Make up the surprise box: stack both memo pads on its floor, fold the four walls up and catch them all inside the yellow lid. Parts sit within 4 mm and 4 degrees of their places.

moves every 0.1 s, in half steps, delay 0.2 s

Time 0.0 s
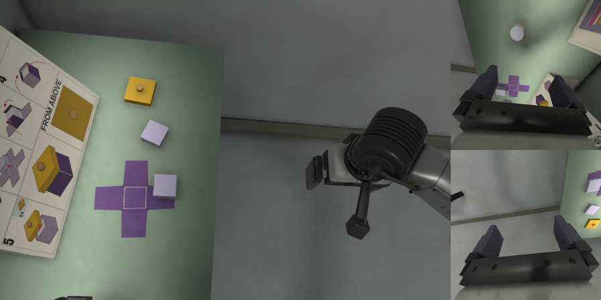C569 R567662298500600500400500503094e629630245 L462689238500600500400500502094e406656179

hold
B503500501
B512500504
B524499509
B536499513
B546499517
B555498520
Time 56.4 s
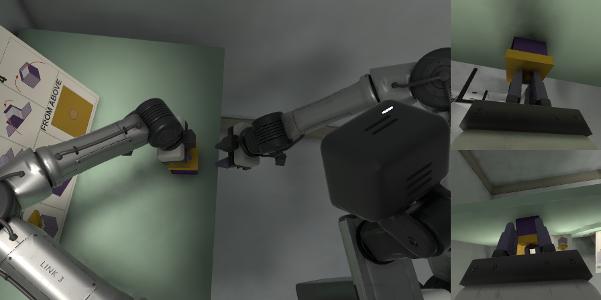C569 R525727330450586499502500400035e612636335 L499724330528596501498499600016e424661280

hold
hold
hold
L505500502
L508500502500500500520
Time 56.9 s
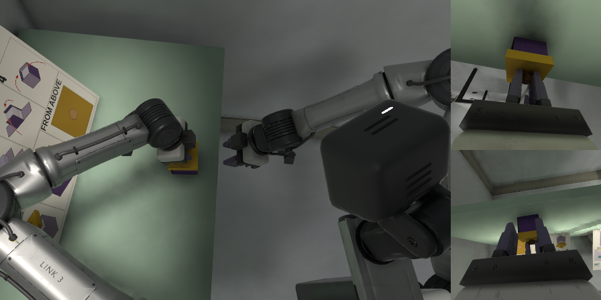C569 R526726330450586498502499400035e614635335 L499724330528596501498499600016e424661279

hold
L503500501
hold
hold
hold
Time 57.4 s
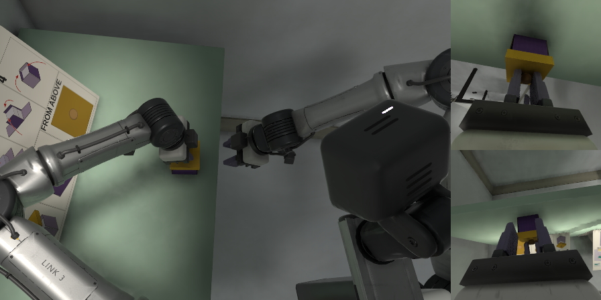C569 R526726330450586498502499400035e614635335 L500724330528596501498499600029e424661280

R503498501 L500494500
R510492501 L497468499
R521486500e519482494 L493436499
R526484502e524482494 L487418500
R525484500e536498499 L481414499
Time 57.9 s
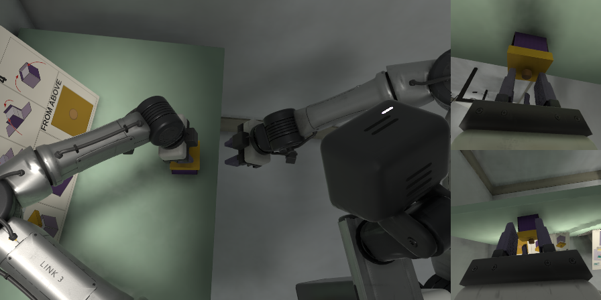C569 R529724330450586499502500400035e616633334 L500717330528596501498499600036e424658279

R522484502e539510501 L481424499
R521488500e537510501 L484440500
R513492500e521506500 L488466499
L496488500
hold
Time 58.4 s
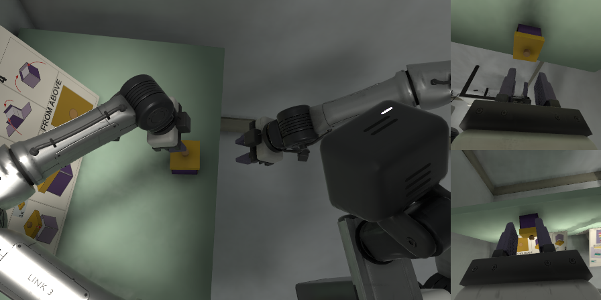C569 R534721330450586499502500400035e624634334 L495700330528596501498499600036e421651274

hold
L507538501499500503500
L514576501e508526519
L519594501499498503500e514532526
L519584501499498503500e513530525
L513568500e514526522
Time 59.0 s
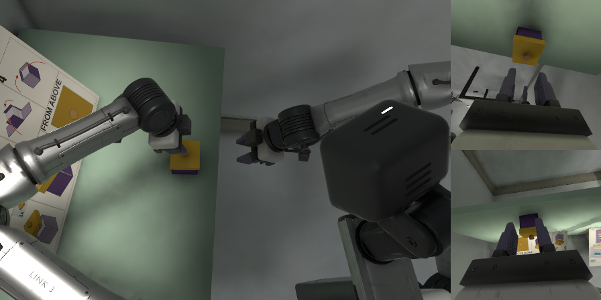C569 R534721330450586498502499400035e624634334 L497710330527596501498500600036e423655278

L509550500
L504528500
L503510501
hold
L498500501
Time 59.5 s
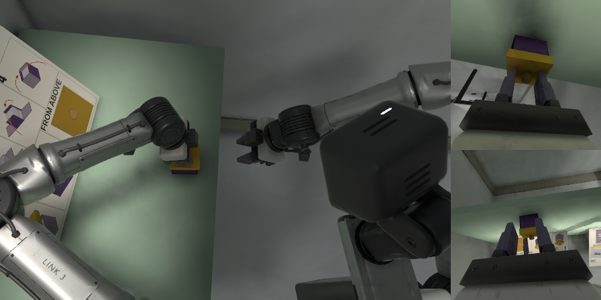C569 R534721330450586498502499400035e624634334 L500724330526597500497500600036e425660281

L500500500500500500496
hold
L500500500
hold
hold
L500500500500500500496
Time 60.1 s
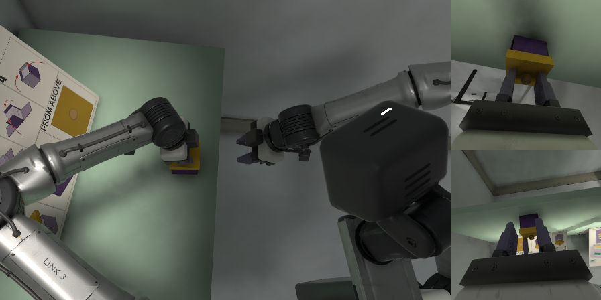C569 R534721330450586498502499400035e624634334 L500724330526597501497500600032e425660281

hold
L500500500500500500496
hold
L500500500500500500496
hold
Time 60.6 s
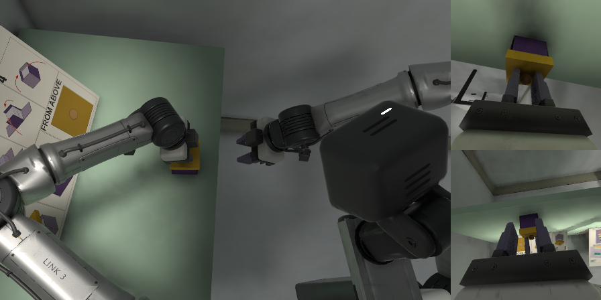C569 R534721330450586498502499400035e624634334 L500724330526597500497500600024e425660281

L500500500500500500496
hold
L500500500500500500496
hold
L500500500500500500496
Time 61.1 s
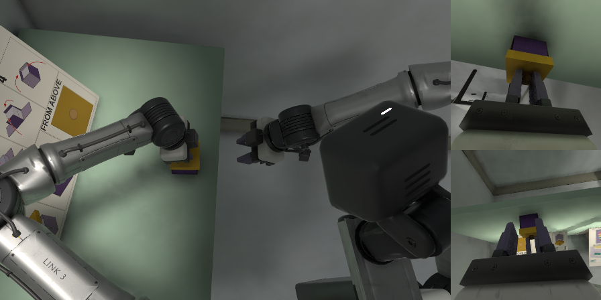C569 R534721330450586498502499400035e624634334 L500724330526597501497500600016e425660281

L502500499
L504500500
L507500501
L507500501
R500500500 L506500499
hold
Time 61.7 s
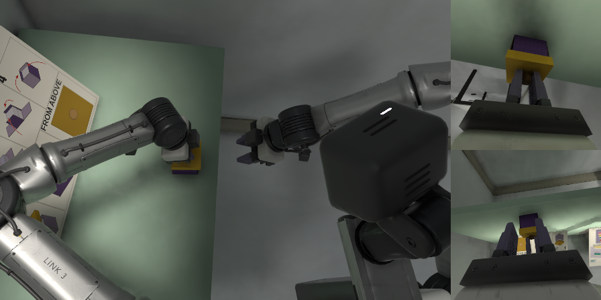C569 R534721330450586498502499400035e624634334 L501724330526597501497500600016e426660282

hold
hold
R477524499
R454550500
R437564498 L498500501
R437562498
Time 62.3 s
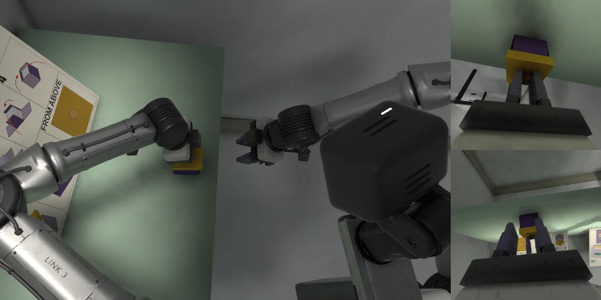C569 R531724330450587498502499400035e619638335 L502724330526597501497500600016e426660282

R442554497
R447540499e442534502
R457524501
R470512500502500499500
R484506500
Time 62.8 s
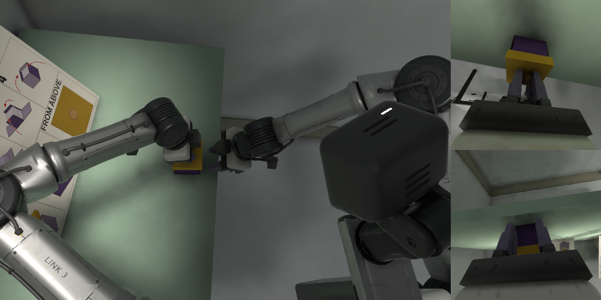C569 R516737330450586498502499400035e603649337 L501724330526597500497500600016e426660282

L504500500
hold
L504500500
hold
L503500501
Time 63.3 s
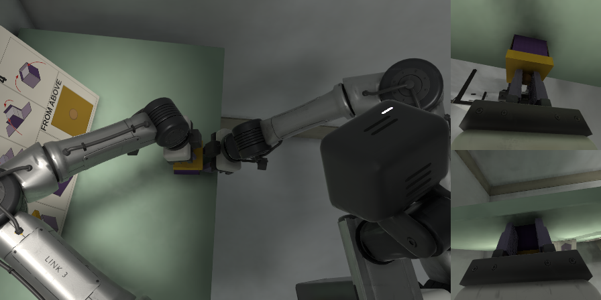C569 R513739330450587499502500400035e601649337 L502724330526597501497500600016e426660283

hold
hold
L502500499
hold
L503500501
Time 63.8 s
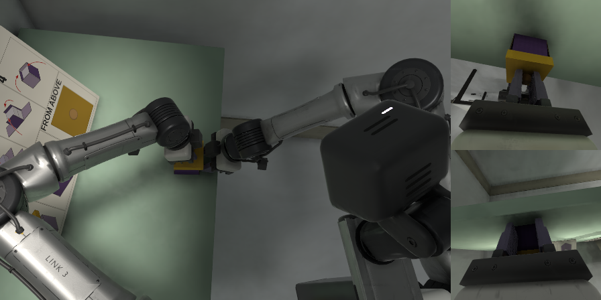C569 R513739330450587499502500400035e601649337 L502724330526597501497500600016e426660283

R504498500
R523490501 L498500501
R547478502 L495500498
R565466503 L493500499
R572458502 L496500500
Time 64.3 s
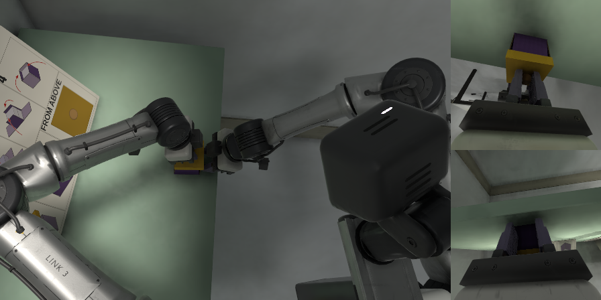C569 R516737330450587499502500400035e606647337 L502724330526597501497500600016e426660283

R564460501e561456492 L496500500
R550466500
R527480499
hold
hold
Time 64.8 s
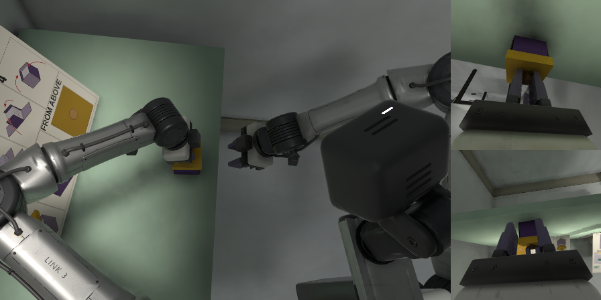C569 R532728330450587499502500400035e620638335 L501724330526597501497500600016e425660282

hold
hold
L500500500500500500520
hold
hold
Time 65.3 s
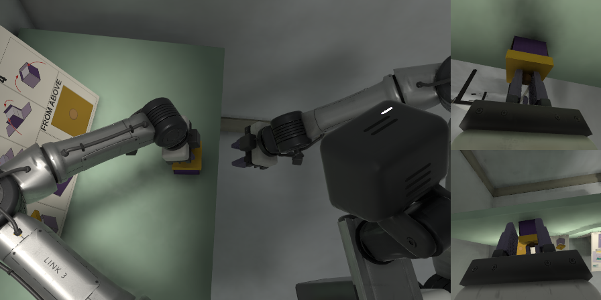C569 R532727330450587499502500400035e620638335 L501724330526597501497500600016e425660282

hold
hold
hold
L500498500
L498474501
L496442500
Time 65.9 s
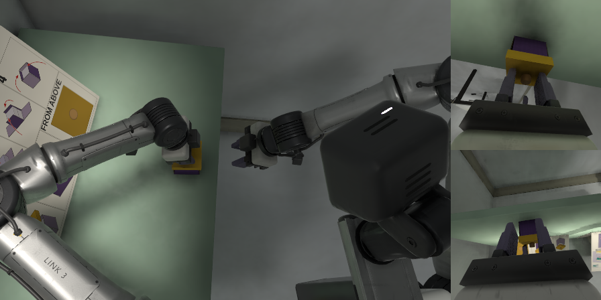C569 R532727330450587499502500400035e620638335 L501724330526597501497500600036e425660282

L488420499
L483414498
L481422499e491462480
L481436499
L487460500
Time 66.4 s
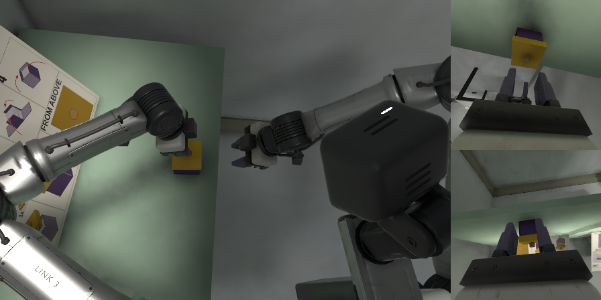C569 R532727330450587499502500400035e620638335 L498705330526597501497500600036e423652277

hold
hold
hold
hold
L500500500
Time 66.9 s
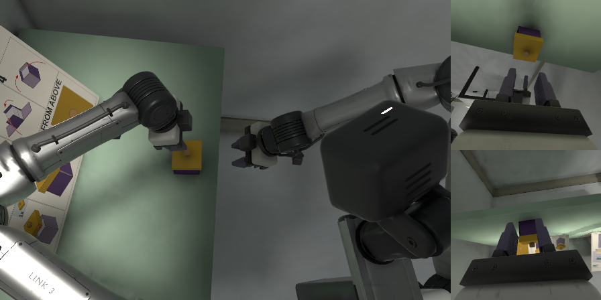C569 R532727330450587499502500400035e620638335 L496700330526597501497500600036e423650276

hold
hold
hold
hold
hold
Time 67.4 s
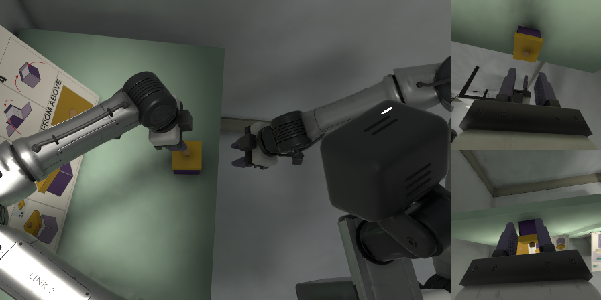C569 R532727330450587499502500400035e620638335 L496700330526597501497500600036e423650276

hold
hold
hold
hold
hold
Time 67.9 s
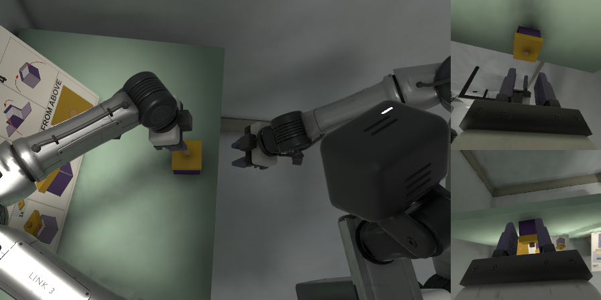C569 R532727330450587499502500400035e620638335 L496700330526597501497500600036e423650276

done
